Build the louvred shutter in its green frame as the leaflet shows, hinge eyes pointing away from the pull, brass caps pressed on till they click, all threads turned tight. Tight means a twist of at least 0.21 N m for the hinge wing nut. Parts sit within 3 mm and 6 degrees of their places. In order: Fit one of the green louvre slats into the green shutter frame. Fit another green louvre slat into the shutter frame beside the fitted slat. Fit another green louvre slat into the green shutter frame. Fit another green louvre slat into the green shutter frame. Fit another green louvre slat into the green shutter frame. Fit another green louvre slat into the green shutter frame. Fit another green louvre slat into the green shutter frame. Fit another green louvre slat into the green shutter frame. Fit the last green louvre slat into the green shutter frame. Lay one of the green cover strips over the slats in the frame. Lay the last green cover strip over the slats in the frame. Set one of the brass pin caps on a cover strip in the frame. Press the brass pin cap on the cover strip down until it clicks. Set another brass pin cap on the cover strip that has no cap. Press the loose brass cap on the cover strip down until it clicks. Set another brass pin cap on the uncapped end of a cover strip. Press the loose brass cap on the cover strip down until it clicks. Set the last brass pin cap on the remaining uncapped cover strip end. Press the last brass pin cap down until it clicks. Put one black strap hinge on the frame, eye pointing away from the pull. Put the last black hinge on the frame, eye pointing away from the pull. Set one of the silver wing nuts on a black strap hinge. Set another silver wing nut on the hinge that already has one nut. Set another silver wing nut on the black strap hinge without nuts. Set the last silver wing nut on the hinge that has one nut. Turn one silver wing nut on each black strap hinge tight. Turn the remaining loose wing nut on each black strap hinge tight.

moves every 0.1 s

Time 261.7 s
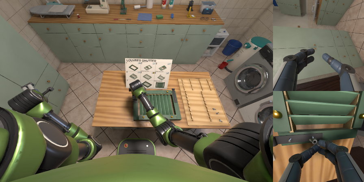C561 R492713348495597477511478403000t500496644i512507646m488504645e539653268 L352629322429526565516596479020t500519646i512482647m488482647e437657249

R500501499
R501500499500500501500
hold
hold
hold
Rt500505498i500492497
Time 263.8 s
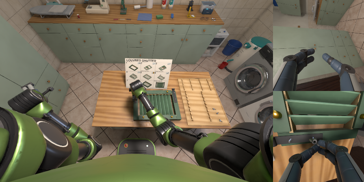C561 R492713348495597477511478403000t500495645i512507646m488504645e539653268 L352629322429526565516596479020t500519646i512482647m488482647e437657250

R500500498504500497500
R499501498504500497500
R500502498503500497500
R500504499502500498500
R501505499
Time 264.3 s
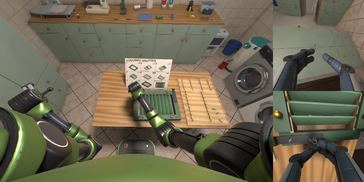C561 R492714348499598481510482402000t500495645i512507646m488504645e539653267 L352629322429526565516596479020t500519646i512482647m488482647e437657250

R501506499
R501506499
R501506499
R501506499
R501506499
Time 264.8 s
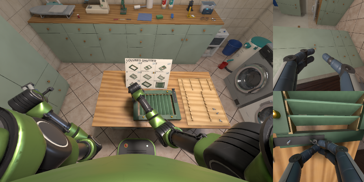C561 R492717348499598482510482402000t500495645i512507646m488504645e539653267 L352629322429526565516596479020t500519646i512482647m488482647e437657250

hold
hold
R501499499
hold
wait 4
R500500502500523500500i500492496
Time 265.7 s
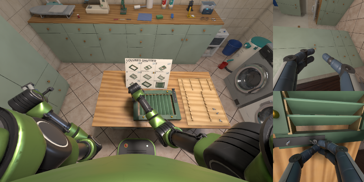C561 R492718348499598482510482402000t500495645i512507646m488504645e539653267 L352629322429526565516596479020t500519646i512482647m488482647e437657250

R500501505500546500500
R500501508500563500500
R501501509501568500500
R503501509501570499500
R505500508501570499500
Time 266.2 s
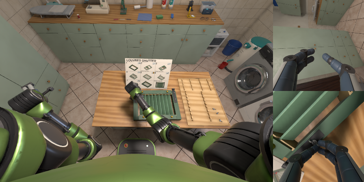C561 R492718352485598488434482427000t500496645i512507646m488504645e535650273 L352629323429526565516596479020t500519646i512482647m488482647e437657250

R507500507500570500500
R508500506500566500500
R507500504500546499500
R505500501500524499500
hold
